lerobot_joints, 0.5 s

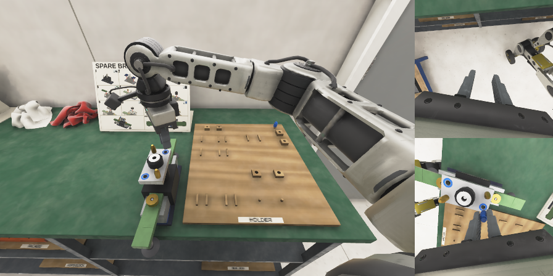R joints 90 17 -80 86 -91 100 -30, 462 -33 972, 0 0 -100, 99 15 0, 13. L joints 130 100 -114 120 -87 108 -16, 291 435 979, -1 0 -100, -62 -79 0, 36. Torso joints 376. Base. Head -20 40. Camera 120 -29 1258, 72 -26 -65, -34 -94 0
{"right_j1.pos": 89.8, "right_j2.pos": 17.0, "right_j3.pos": -80.1, "right_j4.pos": 85.9, "right_j5.pos": -91.0, "right_j6.pos": 99.8, "right_j7.pos": -30.1, "right_grip.pos": 12, "left_j1.pos": 130.5, "left_j2.pos": 100.1, "left_j3.pos": -113.9, "left_j4.pos": 119.9, "left_j5.pos": -87.5, "left_j6.pos": 107.6, "left_j7.pos": -16.4, "left_grip.pos": 33, "t1.pos": 375.8, "forward.pos": 0.0, "left.pos": 0.0, "turn_left.pos": 0.0, "pan.pos": -20.0, "tilt.pos": 40.2}

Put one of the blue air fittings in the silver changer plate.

{"right_j1.pos": 89.1, "right_j2.pos": 16.2, "right_j3.pos": -80.6, "right_j4.pos": 85.6, "right_j5.pos": -91.7, "right_j6.pos": 99.0, "right_j7.pos": -29.6, "right_grip.pos": 0, "left_j1.pos": 130.5, "left_j2.pos": 100.1, "left_j3.pos": -114.0, "left_j4.pos": 119.9, "left_j5.pos": -87.5, "left_j6.pos": 107.6, "left_j7.pos": -16.4, "left_grip.pos": 33, "t1.pos": 375.8, "forward.pos": 0.0, "left.pos": 0.0, "turn_left.pos": 0.0, "pan.pos": -20.0, "tilt.pos": 40.2}
